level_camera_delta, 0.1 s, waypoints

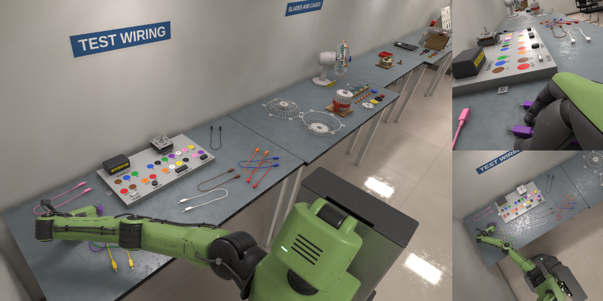R -460 943 781, -30 72 63, 91 0 42, 14, tips 15 26 124, 15 67 125, 6 43 74, -10 40 67. Base. Camera 957, 5 61 79, 100 -9 0

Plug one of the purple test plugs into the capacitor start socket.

R500501500500501500487t500509500i500490500m500500500r500500500 B500500500
